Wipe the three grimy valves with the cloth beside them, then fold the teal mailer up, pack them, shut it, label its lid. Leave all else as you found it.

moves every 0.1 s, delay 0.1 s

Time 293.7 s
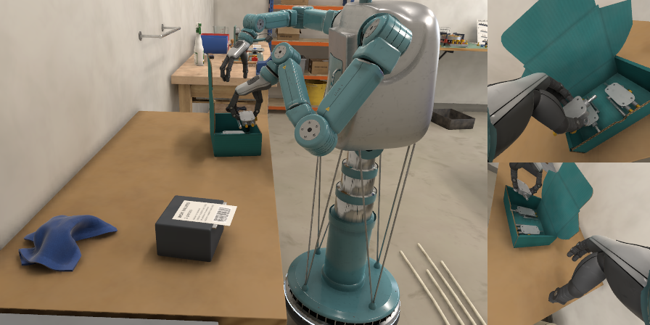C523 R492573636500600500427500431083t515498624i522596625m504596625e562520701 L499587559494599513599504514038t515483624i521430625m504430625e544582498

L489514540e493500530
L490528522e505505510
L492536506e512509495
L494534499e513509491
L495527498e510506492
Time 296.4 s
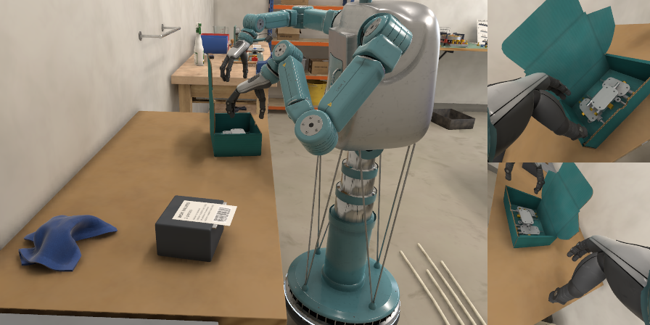C523 R492573636500600500427500431083t515498624i522596625m504596625e562520701 L501585544497600508599504489077t515499625i521407626m504407625e548575475

L495496445496514499500
L503495446497514499500t501502500i500499500m500498500
L511494447497513499500
L518493451497512499500i500498500m500498500
L524492456497511499500m500499500
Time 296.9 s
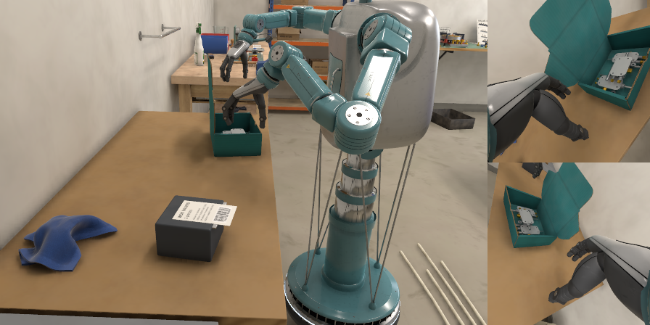C523 R492573636500600500427500431083t515498624i522596625m504596625e562520701 L502582516499600503594502465082t515502624i521405626m504405625e567557448

L525492466498510499500
L516495482499506500500
L505498495499502500500
hold
hold
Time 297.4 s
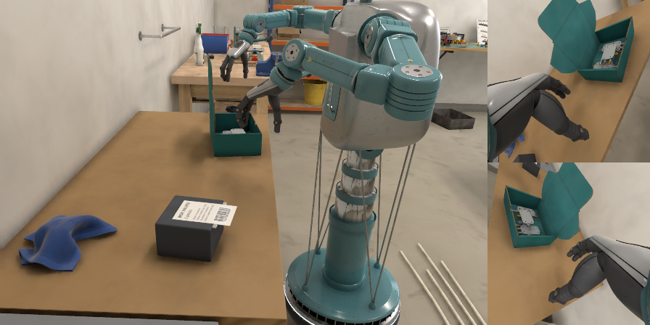C523 R491573636500600500427500431083t515498624i522596625m504596625e562520701 L509579504500600500589500454083t515502624i521404626m504404625e579540438

hold
hold
hold
L500501499
hold
hold
